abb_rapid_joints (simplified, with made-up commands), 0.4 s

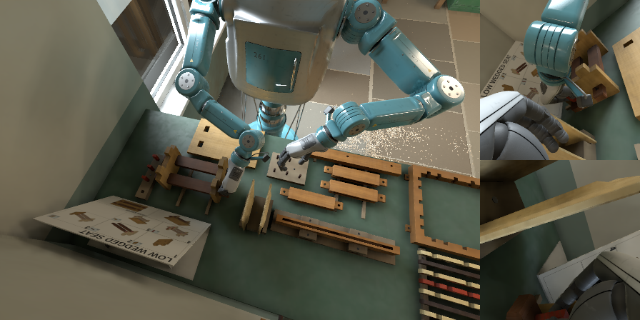R joints 71 1 -87 71 15 -90 59, 582 -35 86, 13 -47 -87, 99 9 10, 0, tips 16 38 124, 16 57 125, 6 45 63. L joints 66 61 -62 122 72 -55 0, 459 174 193, 14 -3 -99, -55 83 -10, 43, tips 15 -18 124, 21 -75 125, 4 -75 125. Torso joints 320. Base. Camera 798 152 860, -40 -19 -90, -34 94 -5
T_ROB_R: MoveAbsJ [71.3,0.8,-86.6,70.6,14.7,-90.3,58.9], v10, fine, tool0;
T_ROB_R: g_MoveTo 0.0;
T_ROB_R: Set_thumb [16.4,38.2,124.1];
T_ROB_R: Set_index [15.8,57.0,125.4];
T_ROB_R: Set_middle [6.5,45.0,62.9];
T_ROB_L: MoveAbsJ [65.6,60.8,-61.8,122.3,72.1,-55.4,0.0], v10, fine, tool0;
T_ROB_L: g_MoveTo 42.5;
T_ROB_L: Set_thumb [14.9,-17.9,124.4];
T_ROB_L: Set_index [21.4,-75.4,125.1];
T_ROB_L: Set_middle [3.7,-75.4,124.9];
Set_torso [320.1];
Set_base [0.0,0.0,0.0];

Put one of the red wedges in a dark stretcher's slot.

T_ROB_R: MoveAbsJ [71.3,0.8,-86.7,70.6,14.7,-90.2,59.0], v10, fine, tool0;
T_ROB_R: g_MoveTo 2.4;
T_ROB_R: Set_thumb [16.2,35.4,124.3];
T_ROB_R: Set_index [15.7,60.1,125.8];
T_ROB_R: Set_middle [6.5,45.0,62.7];
T_ROB_L: Set_thumb [14.9,-18.0,124.4];
T_ROB_L: Set_index [21.4,-74.7,125.1];
T_ROB_L: Set_middle [3.7,-74.7,124.8];
